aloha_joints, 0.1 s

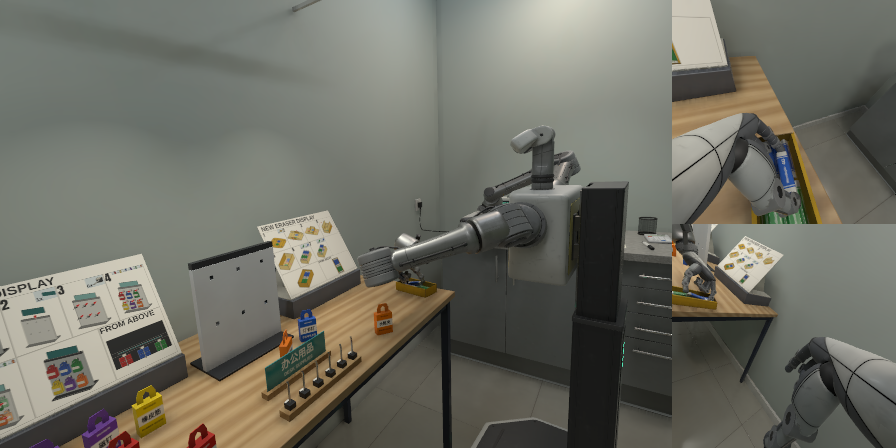R joints 46 114 -64 120 136 -25 -34, 482 -474 126, 5 20 -98, 86 49 15, 61, tips 10 -2 134, 16 104 135, 7 47 80, -11 43 71. L joints 58 54 -75 131 45 -56 109, 512 22 42, -30 -54 -78, -95 6 32, 40, tips 12 -13 134, 16 -91 135, 7 -48 68, -12 -47 60. Torso joints 696. Base. Camera -206 1288 553, 66 -73 -17, -75 -66 -7
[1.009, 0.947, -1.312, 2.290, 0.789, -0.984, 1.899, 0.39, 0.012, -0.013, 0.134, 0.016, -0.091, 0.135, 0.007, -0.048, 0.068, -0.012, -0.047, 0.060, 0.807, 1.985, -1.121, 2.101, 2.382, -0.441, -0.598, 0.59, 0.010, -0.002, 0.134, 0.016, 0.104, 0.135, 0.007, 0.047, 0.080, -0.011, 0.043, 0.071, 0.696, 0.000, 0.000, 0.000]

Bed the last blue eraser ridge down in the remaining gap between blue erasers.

[1.002, 0.944, -1.315, 2.286, 0.782, -0.983, 1.898, 0.25, 0.013, -0.025, 0.133, 0.017, -0.081, 0.135, 0.007, -0.048, 0.068, -0.012, -0.047, 0.060, 0.807, 1.985, -1.121, 2.101, 2.382, -0.441, -0.598, 0.59, 0.010, -0.002, 0.134, 0.016, 0.104, 0.136, 0.007, 0.047, 0.080, -0.011, 0.043, 0.071, 0.696, 0.000, 0.000, 0.000]
